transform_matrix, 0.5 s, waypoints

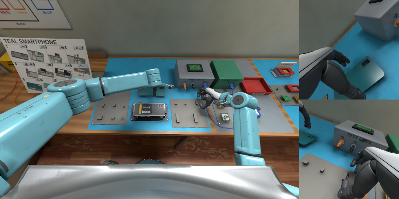R 476 -272 27, 1 43 -90, 100 -4 -1, 26, tips 16 19 106, 16 75 108, 7 43 74. L 559 -26 46, 1 0 -100, -100 1 -1, 88, tips 15 5 125, 21 -98 125, 4 -99 125. Base. Head 0 58. Camera 138 0 587, 53 0 -85, 0 -100 0
right matrix: 0.040 0.999 0.011 0.476 0.901 -0.041 0.431 -0.272 0.431 -0.007 -0.902 0.027; gripper: 0.026; thumb: 0.016 0.019 0.106; index: 0.016 0.075 0.108; middle: 0.007 0.043 0.074
left matrix: -0.013 -1.000 0.013 0.559 -1.000 0.013 0.001 -0.026 -0.002 -0.013 -1.000 0.046; gripper: 0.088; thumb: 0.015 0.005 0.125; index: 0.021 -0.098 0.125; middle: 0.004 -0.099 0.125
base: 0.000 0.000 0.000
head: 0.001 1.013

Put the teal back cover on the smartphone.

right matrix: 0.040 0.999 0.011 0.476 0.901 -0.041 0.432 -0.272 0.432 -0.007 -0.902 0.027; gripper: 0.025
left matrix: -0.013 -1.000 0.016 0.559 -1.000 0.013 0.001 -0.026 -0.001 -0.016 -1.000 0.022; thumb: 0.016 0.005 0.125
head: 0.002 1.010
